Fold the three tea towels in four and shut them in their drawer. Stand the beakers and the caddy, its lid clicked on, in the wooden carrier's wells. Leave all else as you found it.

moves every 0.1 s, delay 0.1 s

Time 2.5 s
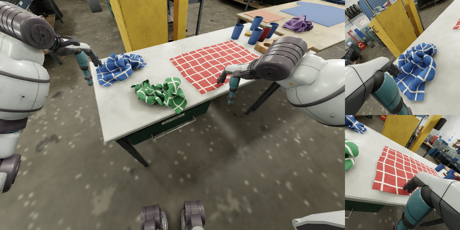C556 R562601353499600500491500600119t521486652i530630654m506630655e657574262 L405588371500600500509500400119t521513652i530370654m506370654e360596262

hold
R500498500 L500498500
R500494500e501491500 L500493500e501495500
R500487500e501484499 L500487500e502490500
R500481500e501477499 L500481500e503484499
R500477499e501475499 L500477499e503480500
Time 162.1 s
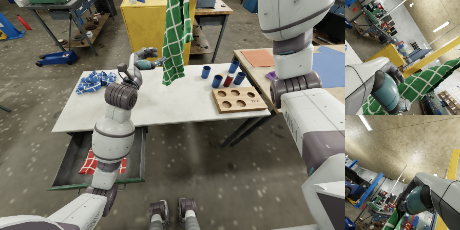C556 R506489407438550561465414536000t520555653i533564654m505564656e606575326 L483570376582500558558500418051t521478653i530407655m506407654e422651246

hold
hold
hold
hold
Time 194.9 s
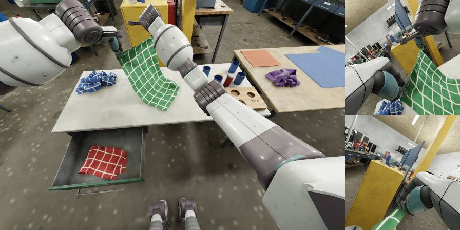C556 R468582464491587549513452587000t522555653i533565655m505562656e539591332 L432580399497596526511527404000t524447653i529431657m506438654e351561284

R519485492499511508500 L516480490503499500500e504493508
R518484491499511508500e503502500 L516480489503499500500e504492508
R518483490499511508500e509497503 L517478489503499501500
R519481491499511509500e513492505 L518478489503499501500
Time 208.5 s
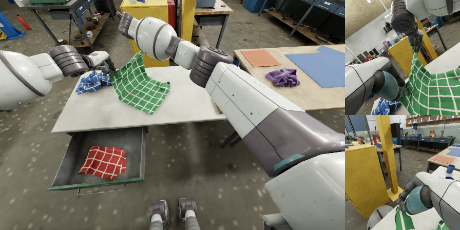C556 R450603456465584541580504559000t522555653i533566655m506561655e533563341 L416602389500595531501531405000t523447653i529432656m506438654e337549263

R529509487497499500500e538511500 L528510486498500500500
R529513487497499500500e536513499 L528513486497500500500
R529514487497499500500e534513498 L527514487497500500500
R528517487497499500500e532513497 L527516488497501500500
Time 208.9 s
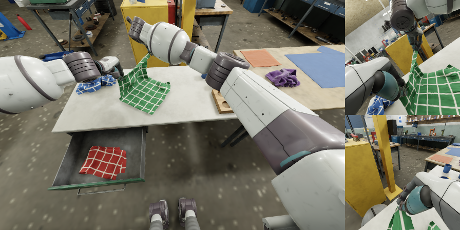C556 R461607450465585538580506560000t522555653i533566655m506561655e549568341 L428606383500596528501528404000t523447653i529432656m506438654e340551268

R527518488e530512496 L525518488
R525520488498499500500 L524519488498500500500
R524521489498499500500 L523520488498500500500
R523521489498499500500 L522523489497500500500
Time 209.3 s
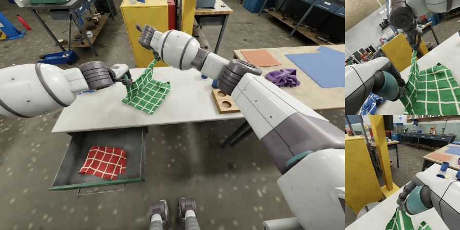C556 R472614445465586536579507561000t522555653i533566655m506561655e562573340 L438613378500597526501526403000t523447653i529432656m506438654e343555273

R523524490498500499500 L521524490
R522525491498500499500 L520525490498500500500e510513512
R520526491498499500500 L519526491e509512511
R519526491e520511493 L518527491498500500500
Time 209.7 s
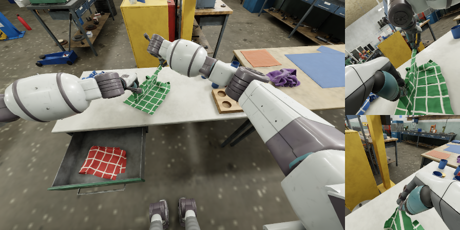C556 R480624441465588533579508561000t522555653i533566655m506561655e571579337 L447623374500597523501523403000t523447653i529432656m506438654e347561278

R518527492499499500500e517510493 L517528491
R517528492498500500500e514511492 L516528492
R516527493498500500500e513511492 L515528493498500500500
R514528493498499500500 L514530493
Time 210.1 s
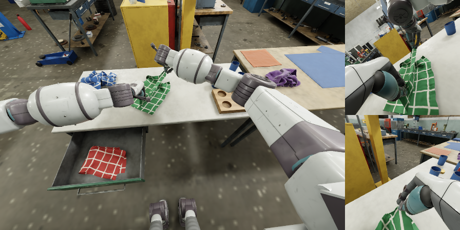C556 R488634437465588531578510562000t522555653i533566655m506561655e578583333 L454634370500598521501521402000t523447653i529432656m506438654e351567282

R513528494 L513530494498500500500
R512526495498499500500 L511527494
R510522496 L509523496499501500500
R507516497 L506518497499500500500e506507504
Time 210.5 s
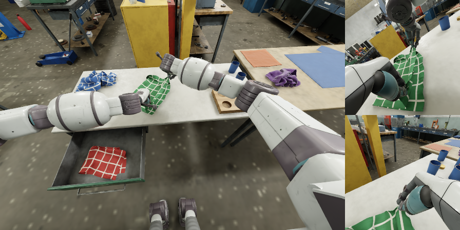C556 R493646434464589529577511562000t522555653i533566655m506561655e582588330 L460646367500598519501519402000t523447653i529432656m506438654e356575284

R504513497 L505514497499500500500
R502507499
L500503499
hold
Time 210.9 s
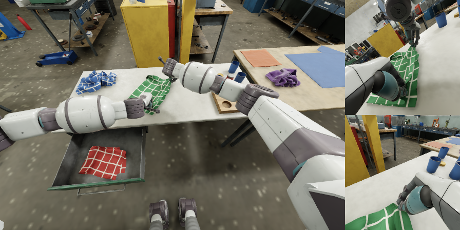C556 R495651433464589528577512563000t522555653i533566655m506561655e583591328 L462652366500598518501518402000t523447653i529432656m506438654e358577285

hold
hold
hold
R498493501e499493504 L498493501
R496485503 L496485502
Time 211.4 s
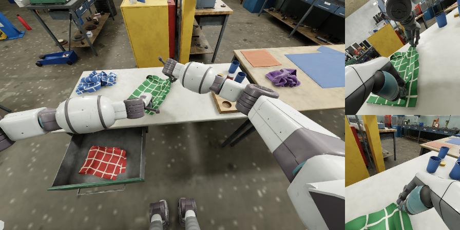C556 R495651433464589528577512562000t522555653i533566655m506561655e583591328 L462652366500598518501518402000t523447653i529432656m506438654e358577285

R492475505501500500500 L492474504501500500500
R490472505501501500500 L489470504
R487468507 L487466505501500500500e488480494
R486467508501501500500 L485466507502500500500e488478494
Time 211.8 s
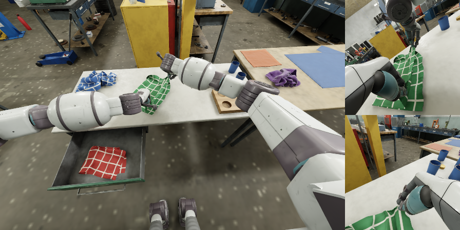C556 R492643435464589529577511562000t522555653i533566655m506561655e582587330 L459643368500598519501519402000t523447653i529432656m506438654e355573284

R485469509502500500500 L484468507e488480493
R484471509 L483470508501500500500e488482491
R482469510501501500500 L482469509e488481490
R481469510501501500500 L480469509501500500500e488481489
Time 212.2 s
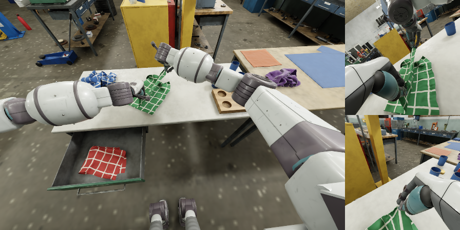C556 R486630438464588531578510562000t522555653i533566655m506561655e577582334 L453630371500598521501521402000t523447653i529432656m506438654e350565281

R479472510502501500500 L479471509501500500500e487482488
R478474511 L477473510501500500500
R476473512e474482509 L476474512
R475476512501500500500e473482508 L475476512501500500500
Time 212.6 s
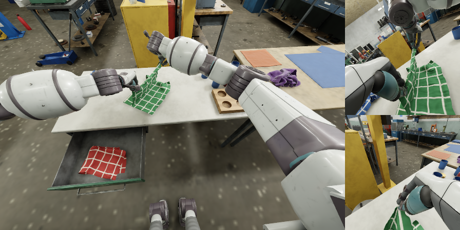C556 R478618442464588533578509561000t522555653i533566655m506561655e568576338 L444618375500597523501523403000t523447653i529432656m506438654e346558277

R474478513502501500500e471484507 L473479512502500500500
R472481513503501500500 L471481513502500500500
R471482514503501500500 L470482514503500500500
R470483515503501500500 L470484514
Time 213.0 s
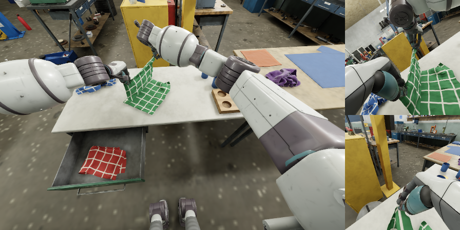C556 R467609447464587534579508561000t522555653i533566655m506561655e556570341 L434609380500597525501525403000t523447653i529432656m506438654e341553271

R470487516503501500500 L469488514503500501500
R469491516503501500500 L467491515503500500500e492492485
R468495516504501500500 L466496516503500500500e493493486
R467498516505501500500e456482497 L466499516503500500500
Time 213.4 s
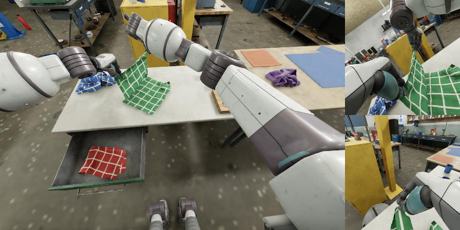C556 R455604454465586537579506560000t522555653i533566655m506561655e540565342 L421603386500596529501529404000t523447653i529432656m506438654e338550265

R470502514504502500500e457480495 L469503513503500500500
R475502513504502500500e461481494 L473504511503500500500
R481503509e468487494 L479504509503500501500
R488501507e476490494 L486503507
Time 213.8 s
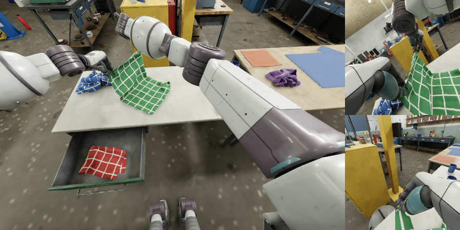C556 R443604460465584542581504559000t522555653i533566655m506561655e522557340 L409603392500595532501532405000t523447653i529432656m506438654e336548260

R495501504e487495496 L493502503
R499499502501500501500
L500502499
hold
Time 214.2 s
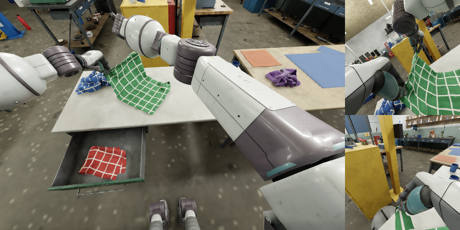C556 R439604461465583543581503559000t522555653i533566655m506561655e516555338 L405604394499594534501534406000t523447653i529432656m506438654e336549259

hold
hold
hold
hold
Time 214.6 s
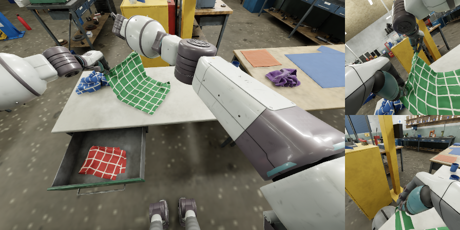C556 R439604461465583543581503559000t522555653i533566655m506561655e516555338 L405604394499594534501534406000t523447653i529432656m506438654e336549259

hold
hold
hold
hold
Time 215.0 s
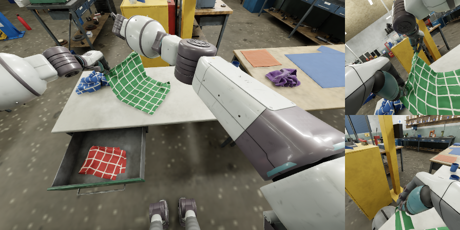C556 R439604461465583544581503559000t522555653i533566655m506561655e516555338 L405604394499594534501534406000t523447653i529432656m506438654e336549259

hold
hold
hold
R507502498 L506502497
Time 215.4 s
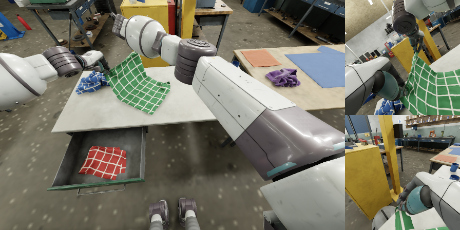C556 R439604461465583544581503559000t522555653i533566655m506561655e516555338 L405604394499594534501534406000t523447653i529432656m506438654e336549259

R514503494499500499500 L513504493499501500500
R524506490498500499500e539503510 L523506489498501500500
R530507488497499500500e547503510 L529508487497500500500
R534510486497499500500e550506508 L532510485497500500500
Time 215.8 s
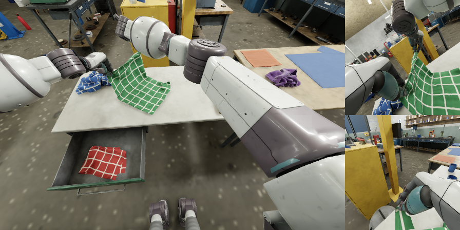C556 R445605458466584543581503559000t522555653i533566655m506561655e524556340 L412605391500595533501533405000t523447653i529432656m506438654e337549260

R533511486497499500500e547509505 L532511485497500500500
R531513485497498500500e544511504 L530513485497500500500
R530514485497499500500e542510502 L530514485497500500500
R531514486497499500500e540509500 L529514485497500500500
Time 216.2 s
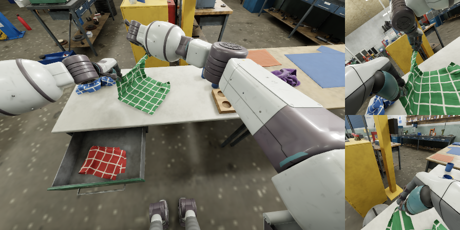C556 R457610453465585539580505560000t522555653i533566655m506561655e543559343 L424610385500596529501529404000t523447653i529432656m506438654e339552265

R531515486497499500500e537509499 L530515485497500500500
R531517486497499499500e536510497 L528517486497500500500
R529519486e533510496 L528519486
R527521487498499500500e531511495 L526521487498500500500
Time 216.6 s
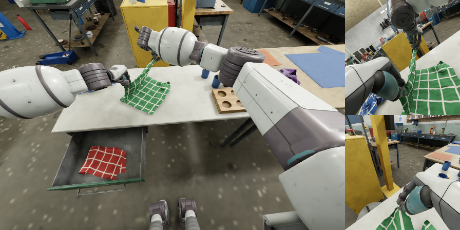C556 R469616447465587536579507561000t522555653i533566655m506561655e558563343 L435616379500597526501526403000t523447653i529432656m506438654e342556271

R526522488498499500500e529511494 L525522488498500500500
R525525488497499500500e527512494 L524525488497501500500
R524526489e524512494 L523526488
R523526490498499500500 L521527489498500500500
